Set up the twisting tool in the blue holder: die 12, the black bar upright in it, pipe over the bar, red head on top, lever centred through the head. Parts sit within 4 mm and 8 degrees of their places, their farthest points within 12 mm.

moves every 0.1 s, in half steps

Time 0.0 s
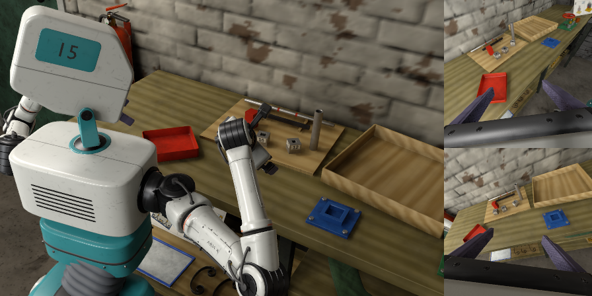C534 R524674501525565572565543438128e521684402 L428688572572567518528496404128e335702575

hold
B502500504
B509500515
B517500529
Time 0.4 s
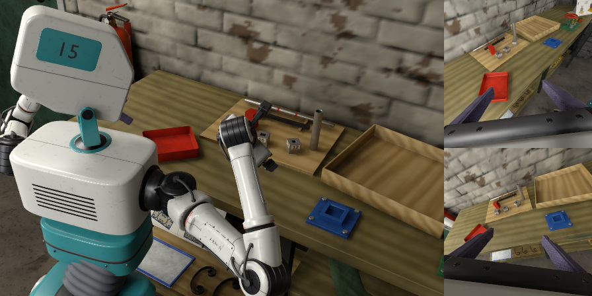C534 R524674506523565573567544440128e523684405 L425687574572566521531496405128e334702575

L500502504 B526501542
B533502554
R500500504 B538502563
B541502569
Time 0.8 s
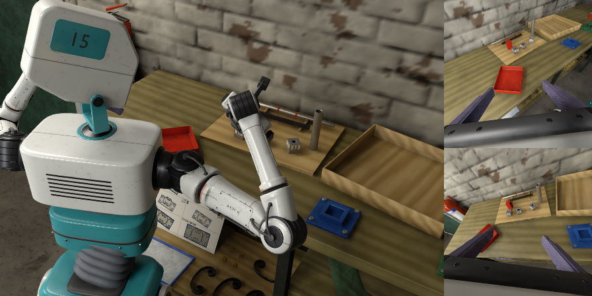C534 R521674535512565575575543450128e536684436 L414688587568567531544496410128e322702574

R499500502 L499500502 B542503572
B542503572
B541503569
B537502563
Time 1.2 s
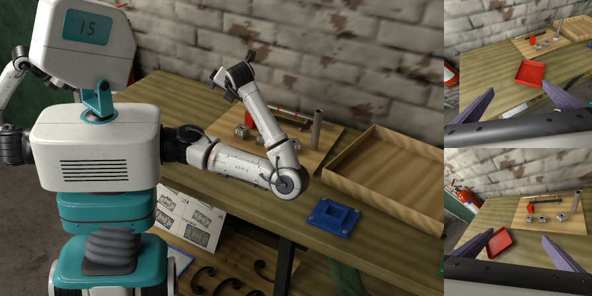C534 R507674579494565576585543470128e545683481 L390688605559567546565496424128e307702570

B532502554
B525501542
B517501529
B508500514
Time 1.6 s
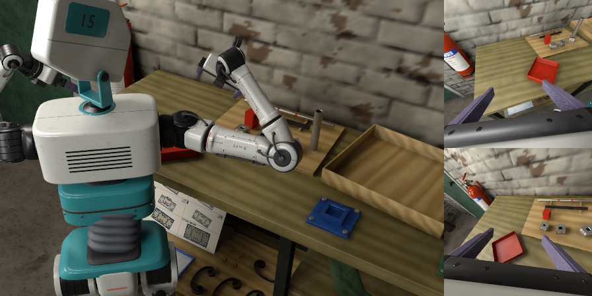C534 R497674599485565574588543480128e546683510 L378688611553567552573496432128e297702566

R503500495 L504498498 B502500502
B499500494
R501500498 B499500488
B500500482
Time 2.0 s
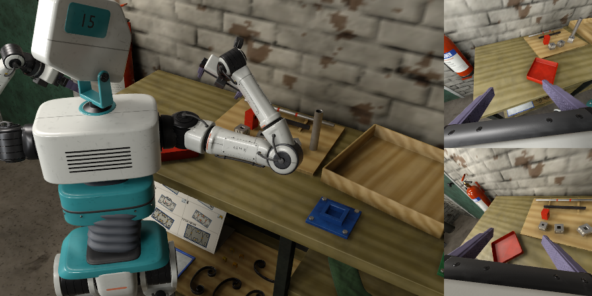C534 R499674596487565575587543478128e545684509 L380688611554567551571496430128e298702568

B501500477
B501500472
R501500498 B500500467
B500500461
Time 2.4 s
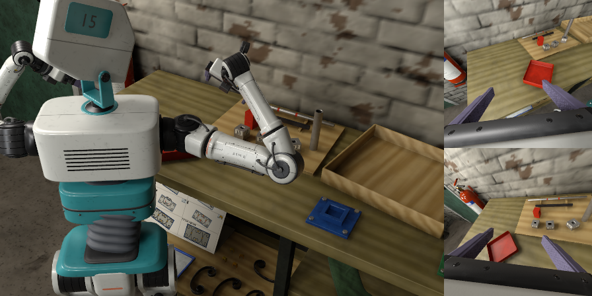C534 R506674588494565576585543470128e544684498 L389688614559567546565496424128e303702578

L501500498 B500500456
B500500451
L502500501 B500500447
B500500442
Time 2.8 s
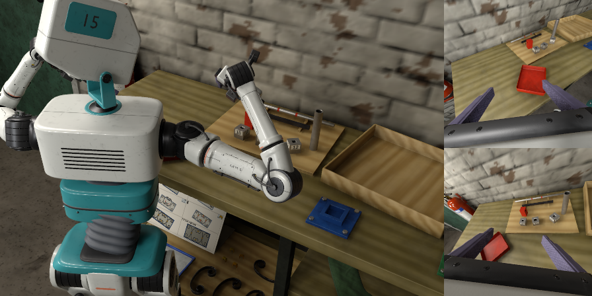C534 R516674574505565576579543457128e540684479 L405688617565567537552496415128e313702594

B500500438
R501500498 B500500434
B500500431
B500500428
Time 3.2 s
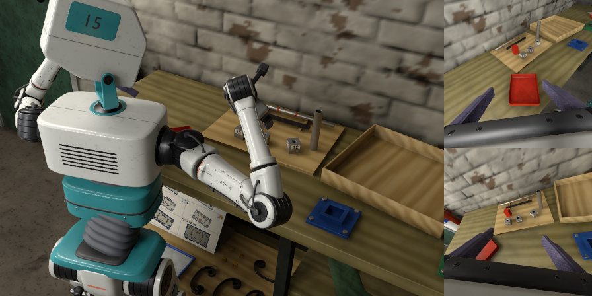C534 R525674552521565573569543442128e530684456 L425688618571567522533496406128e330702613

B500500425
B500500422
B500500420
B500500419
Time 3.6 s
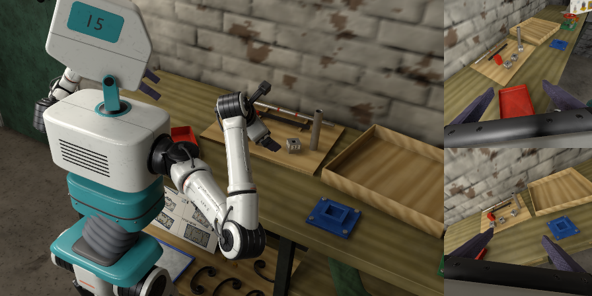C534 R531674525538565566553543427128e512684431 L449688613574567505510496401128e355702630

B500500417
B500500416
L501500498 B500500415
B500500415
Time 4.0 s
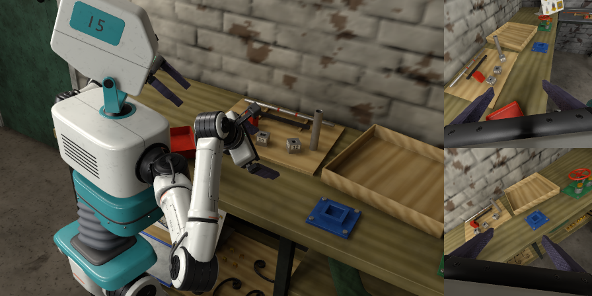C534 R529674495553565554532543416128e487684409 L473688601573567485484496401128e386702642

L500500500 B500500415
B500500415
B500500416
B500500418
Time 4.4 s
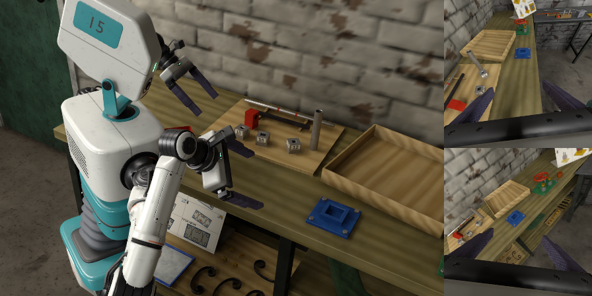C534 R520674467565565539510543410128e457684395 L493688584567567467459496409128e420702646

B500500420
B500500421
B500500424
B500500427
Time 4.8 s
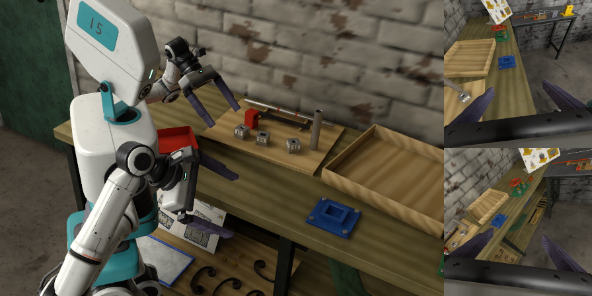C534 R505674444573565522488543411128e426684389 L506688564557567452439496421128e451702641

B500500430
B500500433
B500500436
B500500440
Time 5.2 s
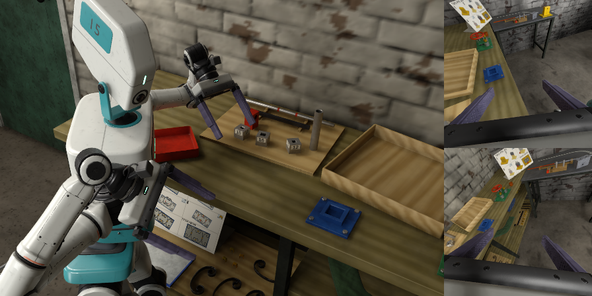C534 R489674428576565507471543415128e400684389 L514688545547567442424496435128e475702632

B500500445
L499500502 B500500450
R502500501 B500500454
B500500459
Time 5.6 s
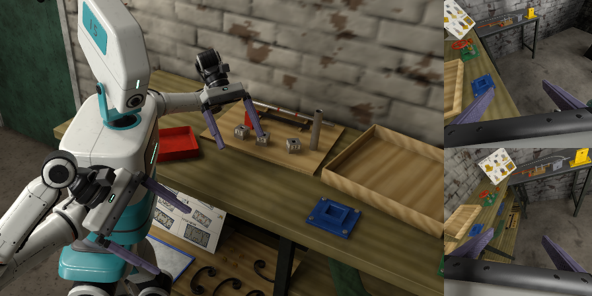C534 R476674419576565497459543420128e380684393 L517688532538567436416496445128e493702621

B500500465
B500500470
B500500475
B500500480
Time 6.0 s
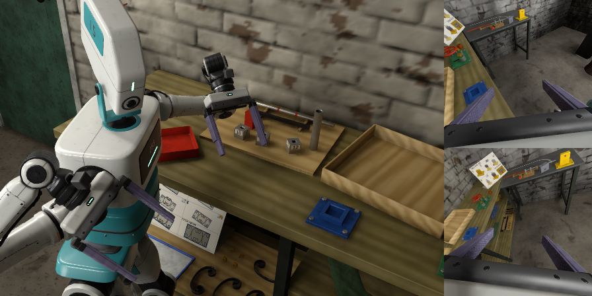C534 R466674414575565489451543424128e368684397 L518688521532567432411496454128e502702613

B500500486
R502500501 L501500503 B500500492
hold
hold
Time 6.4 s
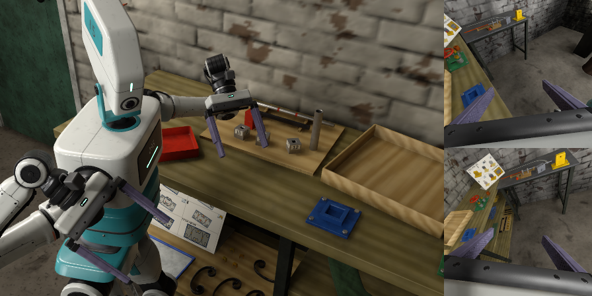C534 R464674413575565487450543425128e365684399 L518688520530567432410496456128e505702611

hold
hold
Le497494508
Le489478529
Le482464543
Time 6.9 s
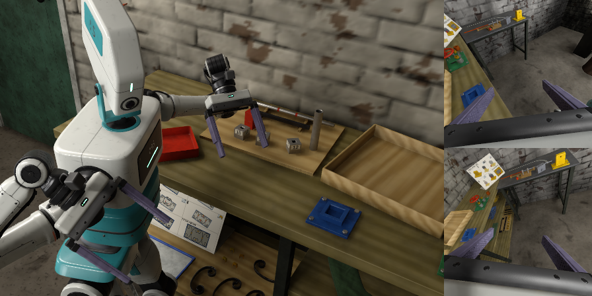C534 R464674413575565487450543425128e365684399 L518688520530567432410496456128e504700614

Le477456547
Le476460546
Le479462534
hold
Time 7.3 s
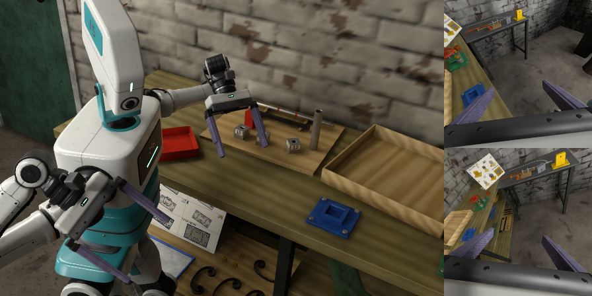C534 R464674413575565488450543425128e365684399 L518688520530567432410496456128e499691623

hold
hold
L511508512500496500460
L526514526502488501460
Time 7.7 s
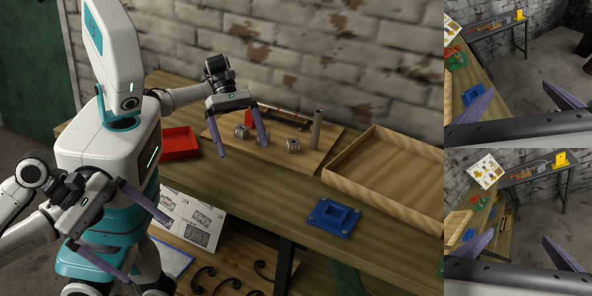C534 R464674413575565488450543425128e365684399 L519688521531567432411496455128e498691624

L548526544502480501460
L566536560503472499500
L576542571504466500461
L580542576504464500500
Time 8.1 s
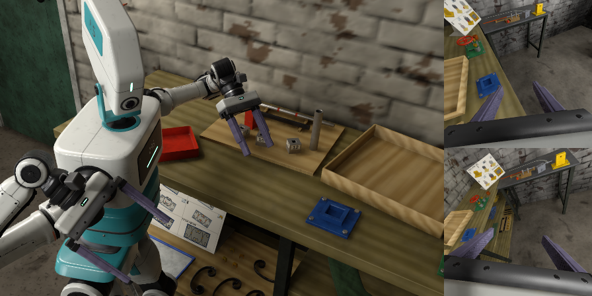C534 R464674413575565488450543425128e365684399 L532695533543568441421496438068e490693632

L579544578504464500500
L575544580503464502500
L568544583503466502500
L562544586505466503500
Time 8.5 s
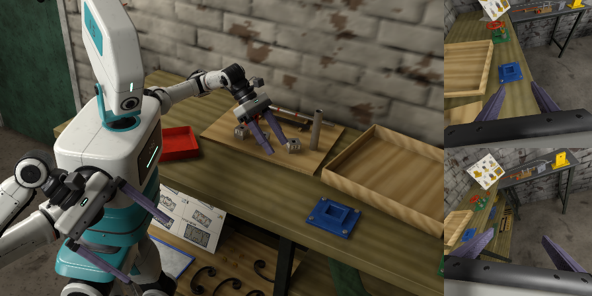C534 R464674413575565488450543425128e365684399 L548705550556570456440497420068e481694639

L555544589503464502500
L550544593503464502500
L542544595503464502500
L535544598503464502500
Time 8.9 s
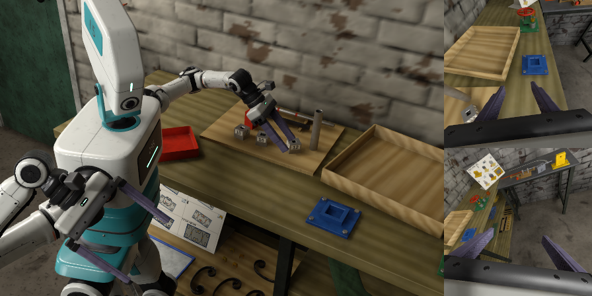C534 R464674413575565488450543425128e365684399 L559715570564573474464498407068e473693643

L528544602502464504500
L524544605502464504500
L520544607502466504500
L516544609502466504500
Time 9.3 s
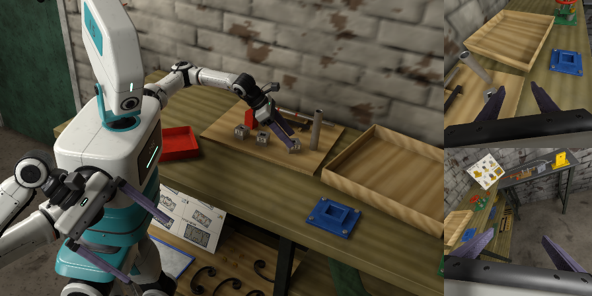C534 R464674413575565488450543425128e365684399 L565725593566575492489499401068e465689647

L514542606502466504500
L513540596502468504500
L509528572501476503500
L505518545502484501500
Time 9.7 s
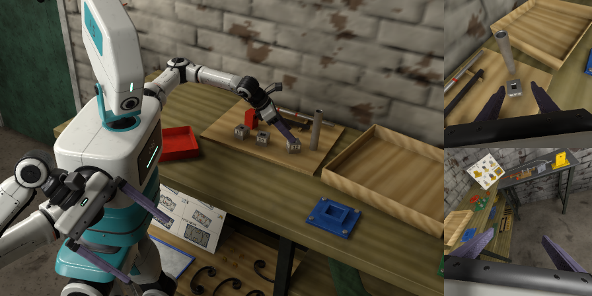C534 R464674413575565488450543425128e365684399 L567732612564577506510500401068e461686649

L501508522
hold
hold
hold
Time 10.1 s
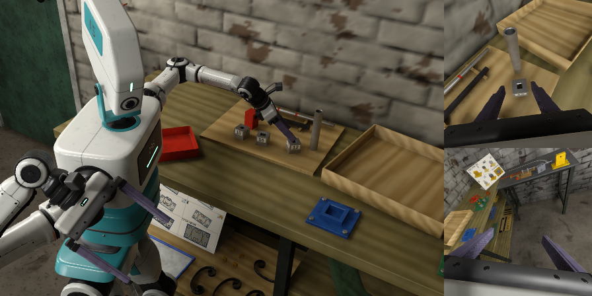C534 R464674413575565487450543425128e365684399 L568734616564577510515500401068e461686649

L513518499
L524534499500502500500
L529544499
L527542503
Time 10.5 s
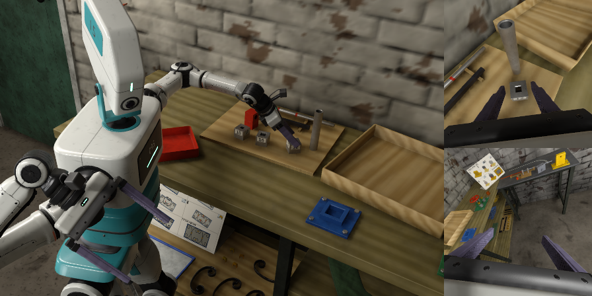C534 R464674413575565488450543425128e365684399 L573741616563577509514500401068e464690647

L518530502
L511516502
Le503498499
hold
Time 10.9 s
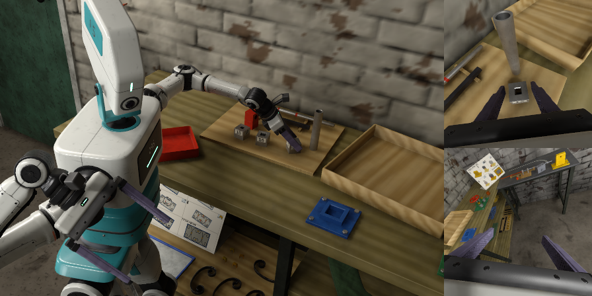C534 R464674413575565488450543425128e365684399 L575744617564577509514500401068e466692646

L499498502
hold
L500500500500500500460
L500500500500500500460
L500500500500500500460
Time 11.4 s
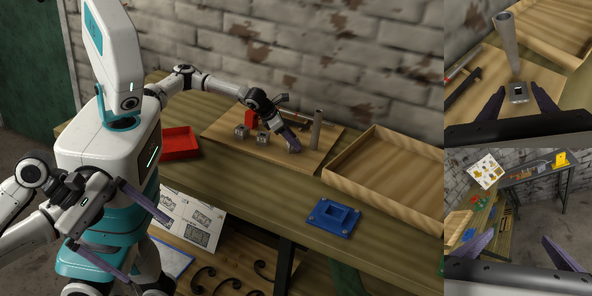C534 R464674413575565487450543425128e365684399 L575744617564577509514500401068e466692647

hold
L500500500500500500460
L500500500500500500490
L500498500500500500490
L500492500500500500490
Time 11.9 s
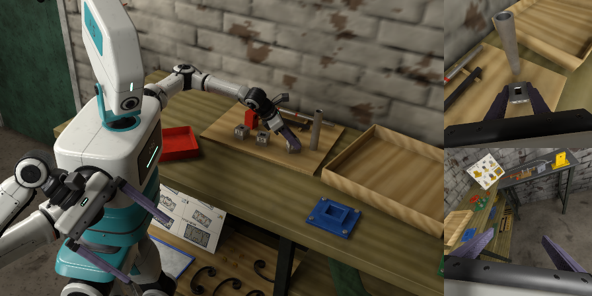C534 R464674413575565487450543425128e365684399 L575744617564577509514500401046e466692646

L501480498
L504462486500504500500
L509448468500510500500
L513444442499516497500
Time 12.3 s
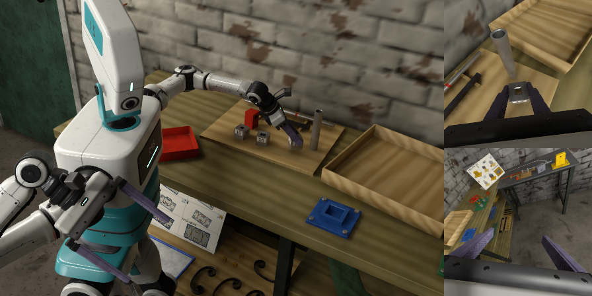C534 R464674413575565487450543425128e365684399 L576737612563577506509500400046e468692646

L518450419499522497500
L522458405500526500500
L523464399500528500500
L523472399499530497500e553516465
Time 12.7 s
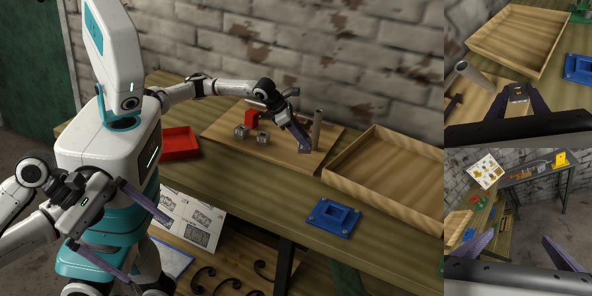C534 R464674413575565487450543425128e365684399 L581728591563577493489500401046e478698639

L522480398499530497500e552512462
L522486398498528499500
L522494398500528500500
L521500395500528500500
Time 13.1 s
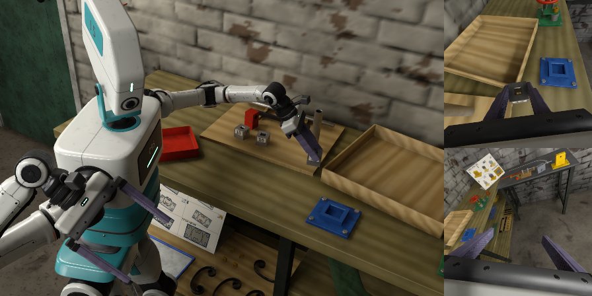C534 R464674413575565487450543425128e365684399 L586727569560577480468500405046e490701630

L520506397498528499500
L520512401498528499500
L519516410499526497500
L512514432499518497500
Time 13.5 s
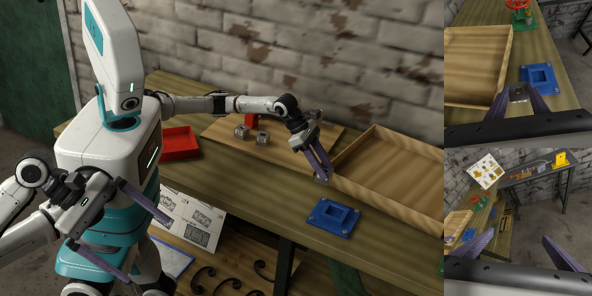C534 R464674413575565487450543425128e365684399 L590730548555577468450500414046e499704618

L507508459500510500500
L503500481500506500500
hold
hold
hold
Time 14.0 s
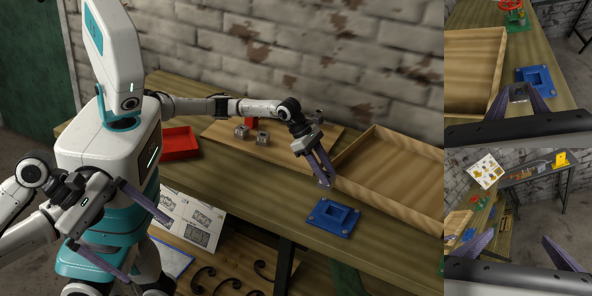C534 R464674413575565487450543425128e365684399 L591731544554577466447500415046e502705615

hold
L501498491
L503500481
L507502462502500501500
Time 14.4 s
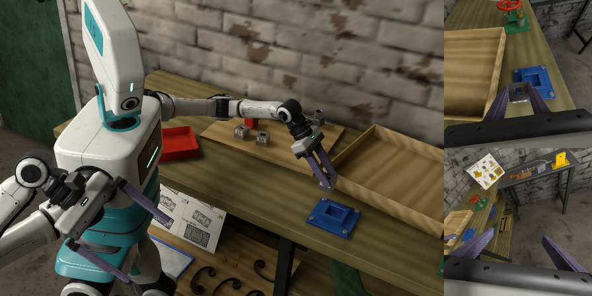C534 R464674413575565487450543425128e365684399 L591731541554577466447500415046e503705613

L512504446
L513506437501500503500
L512508439
L510510450502500501500
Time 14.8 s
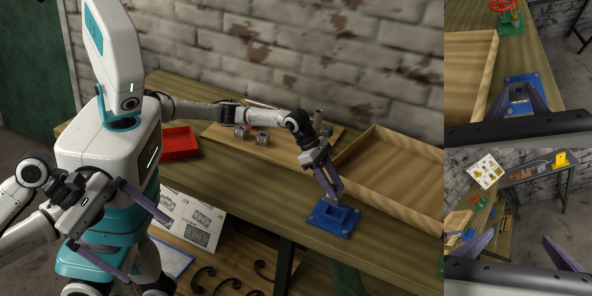C534 R464674413575565487450543425128e365684399 L594734528552578467447500416046e508705602

L507518462
L504522479500500500500
L500528493
L498524499
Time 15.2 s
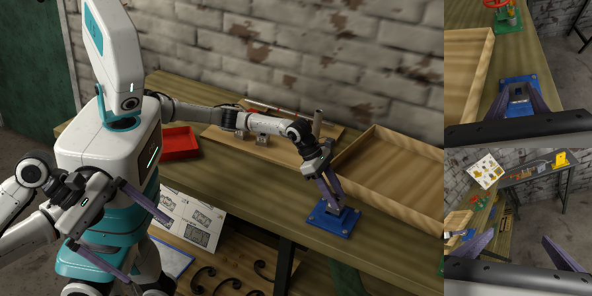C534 R464674413575565487450543425128e365684399 L595739524552579467447500415046e509707598

L497520501
L499520502
L499524502
L500528500
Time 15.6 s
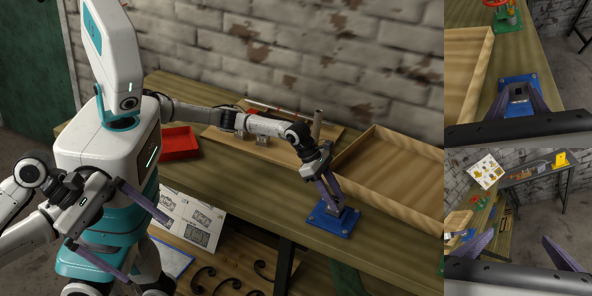C534 R464674413575565488450543425128e365684399 L595741524553578467447500415046e509708598

L500530500
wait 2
L500524500
L500516500
L499504502500500500500
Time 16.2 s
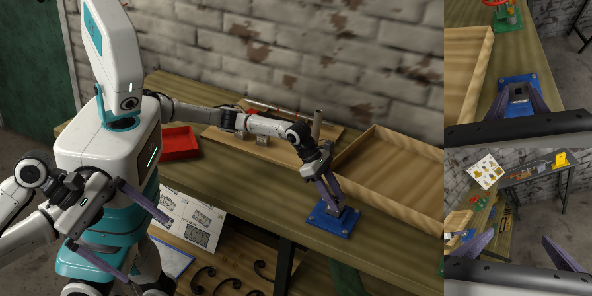C534 R464674413575565487450543425128e365684399 L595741524552579467447500415046e509708598

L497492501498500499500
L497494501
L497500501
L499514502
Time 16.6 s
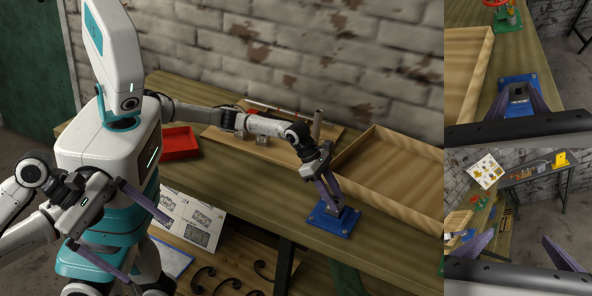C534 R464674413575565487450543425128e365684399 L595741524553578466447500415046e509708599

L500524500
L500528500
L500530500
L500532500
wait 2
L502526501500500500500
L503518499
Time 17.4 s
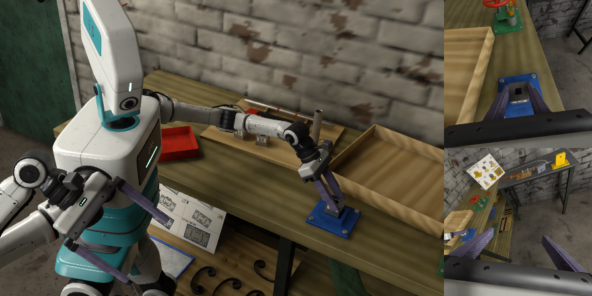C534 R464674413575565487450543425128e365684399 L595741524554577466447500415046e508708599

L503506499498500499500
L504496498
L504498498
L501506498499500497500
